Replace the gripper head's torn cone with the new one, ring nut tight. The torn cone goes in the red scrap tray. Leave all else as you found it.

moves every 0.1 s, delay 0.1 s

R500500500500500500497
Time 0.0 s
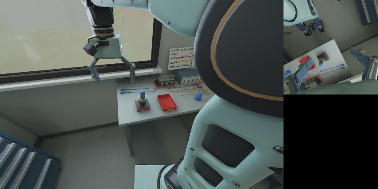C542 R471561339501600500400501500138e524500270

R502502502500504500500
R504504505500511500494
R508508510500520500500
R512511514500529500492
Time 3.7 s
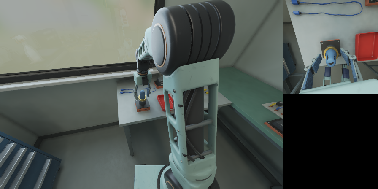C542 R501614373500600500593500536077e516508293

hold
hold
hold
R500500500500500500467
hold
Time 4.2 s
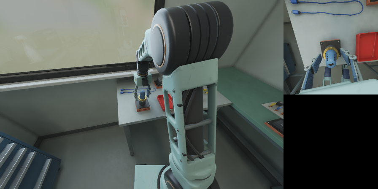C542 R501615373500600500593500536077e516508294

hold
hold
hold
hold
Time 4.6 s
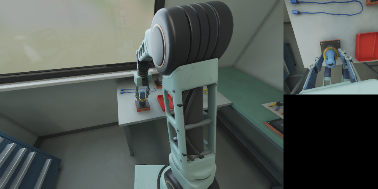C542 R502615373500600500593500536058e516508294

R500500500500493500490
R500500500500482500490
R500500500500468500490
R500500500500456500500
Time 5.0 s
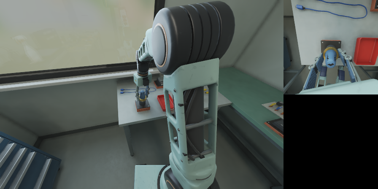C542 R502615373500600500584500554058e516508294

R500500500500450500500
R500500500501448500500
R500500500501448500500
R500500500501447500500
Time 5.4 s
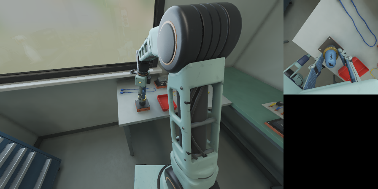C542 R502615373500600500523501597058e519508295

R500500500501447500500
R500500500501447500500
R500500501501447500500
R500500501502447500500
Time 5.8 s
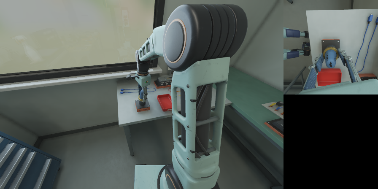C542 R501615373500600499446501584058e522508296

R500500501502447500500
R500500501501447501500
R500500501500448501500
R500500501501446501500
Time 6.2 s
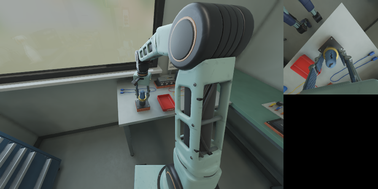C542 R502615373501600499402501518058e525508297

R500500501501448501500
R500500501500448501500
R499500501500448500500
R499500501500447500500
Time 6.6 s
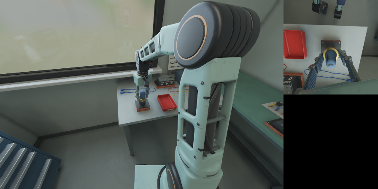C542 R502614373501600500418500442058e528508297

R499500501500446500500
R499500501500447500500
R499500501500447500500
R499500501500446501500
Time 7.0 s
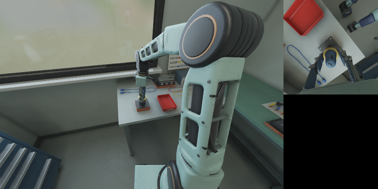C542 R502614373501600500487500401058e532509298

R499500501500447501500
R499500500501447500500
R499500500501448500500
R499500500501447500500
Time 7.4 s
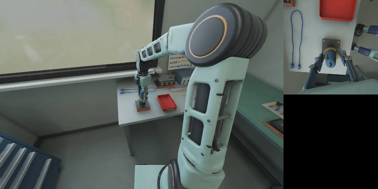C542 R502614373501600500562500421058e535510300

R499500500500446501500
R499500500500447501500
R500500500500447501500
R500500500500446501500
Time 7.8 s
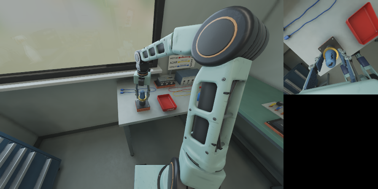C542 R502614373501600500600499491058e540511302

R500500500500452501500e517506506
R500501499500465500500e528512513
R500500499500479501500e532515514
R500500500500491501500
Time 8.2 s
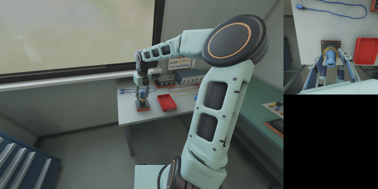C542 R501614373501600500585499552058e548514305

hold
hold
R500500500499500500512
hold
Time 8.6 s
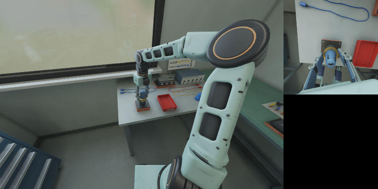C542 R501614373500600500583499556058e552516307

R500500500500500501500
hold
R500500499500507500500e505503502
R500500500500518500500e505504503
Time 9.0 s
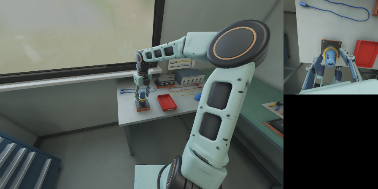C542 R501614373500600500584500555070e552516307

R501501500500532500500
R500500500500544500500
R499500500499550500500
R500500500499552500500
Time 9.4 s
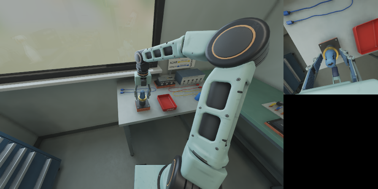C542 R502614373500600500600500502070e551515306

R500500500500552500500
R500499500500553500500
R500499500500553500500
R500500501500552500500
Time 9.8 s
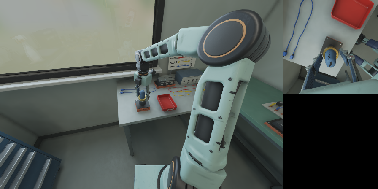C542 R502614373500600500571500430070e544512303

R500500500500553500500
R500500500500552500500
R500500500499553500500
R500500500499553500500
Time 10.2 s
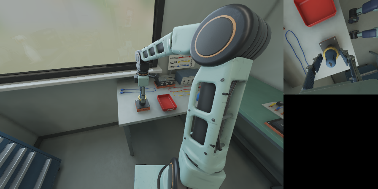C542 R501614373500600500498500400070e539510301

R500500500500553500500
R500500500500552500500
R500500500499552500500
R500500500499553500500
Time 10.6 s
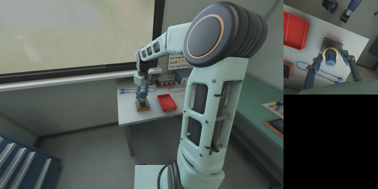C542 R502614373500600500426500432070e534509299

R500500500500553500500
R500499500500553500500
R500500500500552500500
R500500500500552500500
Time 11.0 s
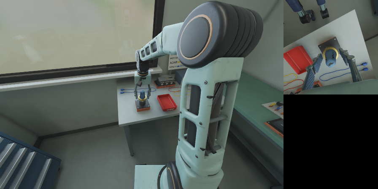C542 R502614373500600500400500507070e530508298

R500500500500553500500
R499500500500553500500
R499500500499552501500
R500500500500553501500
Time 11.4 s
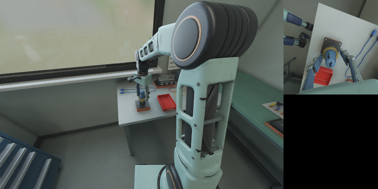C542 R501614373500600500437500577070e526508296

R501500500500552500500
R500500500500554500500
R500500501499552500500
R500500500499553500500
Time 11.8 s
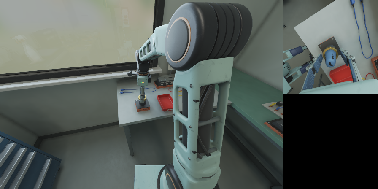C542 R502614373500600500512500599070e523508295

R500500500500553500500
R500500499500554500500
R500500500500547500500
R500500500500535500500
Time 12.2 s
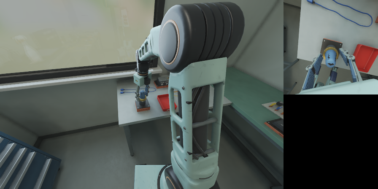C542 R502614373500600500580500560070e520508295

R500500500500522500500
R500500500500509500500
hold
hold
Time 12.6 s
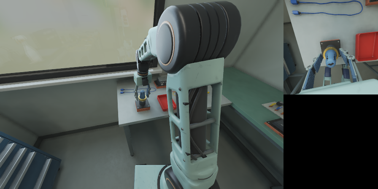C542 R502614373500600500593500536070e518508294

R500500500500499500474
hold
R500500500500500500500
hold
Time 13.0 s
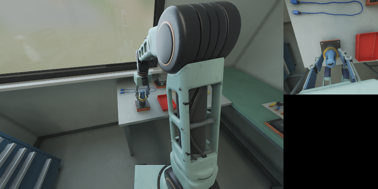C542 R502614373500600500593500537058e519508294

hold
hold
hold
hold
R500500500500488500500
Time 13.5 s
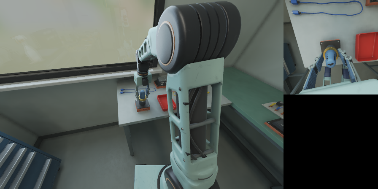C542 R502614373500600500593500536058e518508294

R500500500500474500500
R500500500500461500500e509499503
R500500500500451500500
R500500500501448500500
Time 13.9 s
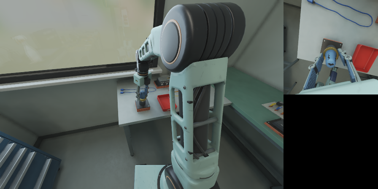C542 R501614373500600500568500574058e520508295

R500500500501447500500
R500500501501447500500
R500500501501448499500
R500500501501448500500
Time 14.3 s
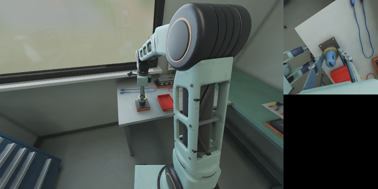C542 R501614373500600499493501600058e524508296

R500500501501447500500
R500500501501446500500
R500500502501448500500
R500500502501448501500
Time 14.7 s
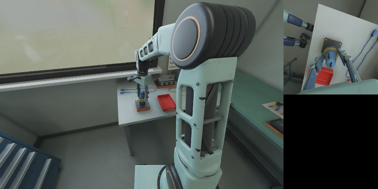C542 R501614373501600499423501563058e526508297

R500500502501447501500
R500500502501448501500
R499500502501448501500
R499500502501447501500
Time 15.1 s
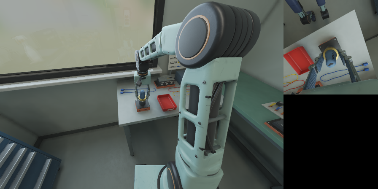C542 R502614373501600499401501488058e529509298

R499500502501447501500
R499500502501447501500e512502504
R499500502500448501500
R498500502500447501500
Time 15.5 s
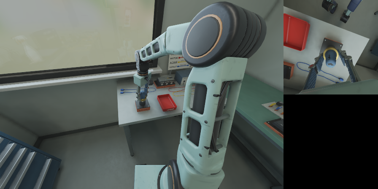C542 R502614373501600500440500420058e533509299

R498500502500447501500
R498500501500447501500
R498500501500448501500
R498500501500447500500
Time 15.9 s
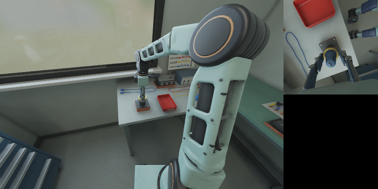C542 R502614373500600500516500401058e538510300

R498500501500447500500
R498500501500448501500
R498500500500448501500
R498500500500447500500e516507507
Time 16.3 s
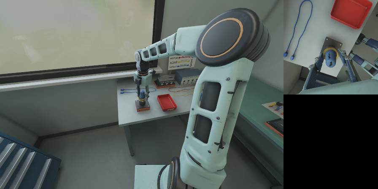C542 R502614373500600500583500444058e542512303

R499500500500446500500
R499500500500447501500
R499500500500449501500
R499500500500458500500e516509508
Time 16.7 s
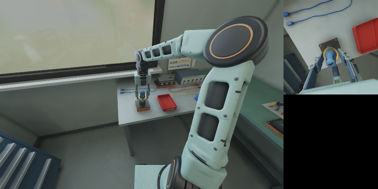C542 R501614373500600500598500521058e549515306

R500501500500470500500e519511509
R500500500500485501500
R500500500500495501500
hold
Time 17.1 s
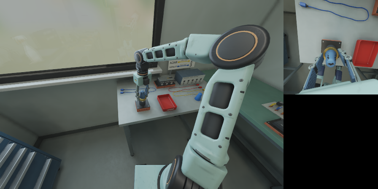C542 R501614373500600500583500555058e555519309

hold
R500500500500500500512
hold
hold
hold
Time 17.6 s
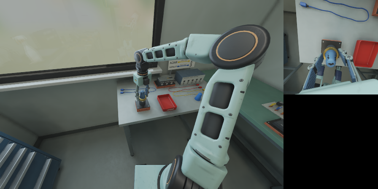C542 R501614373500600500583499556067e556518309

R500501500500507500500
R500501500500518500500
R500500499500531500500
R499499499499544500500
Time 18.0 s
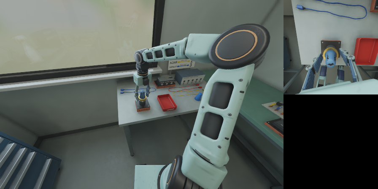C542 R501614373500600500589500545070e554518308

R499499500500552500500
R500500501500553500500
R500500500500553500500
R500500500500552500500
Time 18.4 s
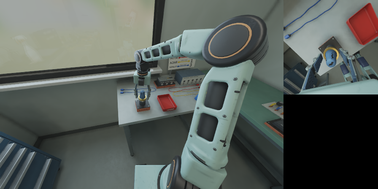C542 R501614373500600500596500472070e548514305

R500500500500552500500
R500500500500553500500
R500499500500553500500
R500500499500553500500
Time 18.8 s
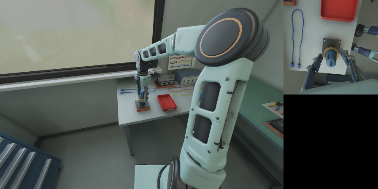C542 R501614373500600500547500412070e541511302

R500500500500553500500e493498497
R500500500500552500500
R500500500499553501500
R499500500500553501500
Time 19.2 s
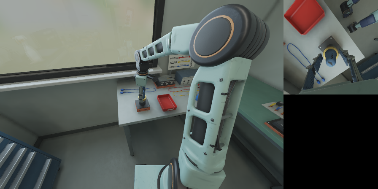C542 R501614373500600500468500405070e537510300

R500500501500552500500
R500500500499552500500
R500500500499552500500
R500500500500553500500
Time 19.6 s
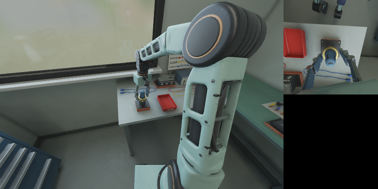C542 R501614373500600500409500458070e533509299

R500499500500552500500
R500499499500553500500
R500500500500552500500
R500501500499552500500
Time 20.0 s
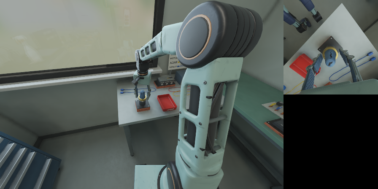C542 R501614373500600500407500537070e529508297

R500500500499552501500
R500500500500553500500
R500500500500553500500
R500500500500552500500
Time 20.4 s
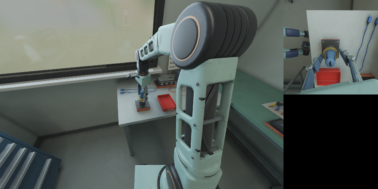C542 R501614373500600500462500593070e526508296

R501500500500553500500
R500500500500553500500
R500500500500553500500
R500500500500552500500
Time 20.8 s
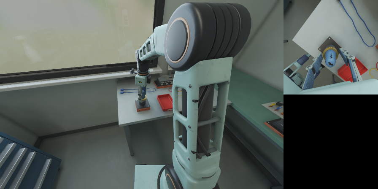C542 R502614373500600500542500591070e522508295

R500500500500546500500e498500499
R500500500500536500500
R500500500500523500500
hold
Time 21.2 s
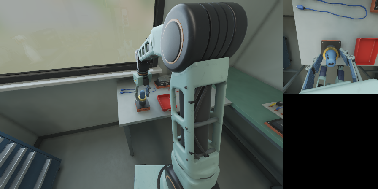C542 R502614373500600500590500544070e521508295

R500500500500502500500
hold
R500500500500500500474
hold
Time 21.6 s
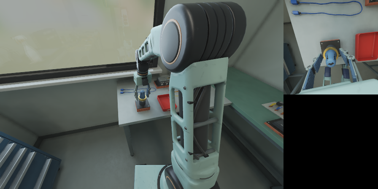C542 R501614373500600500593500536070e520508295

hold
hold
R500500500
hold
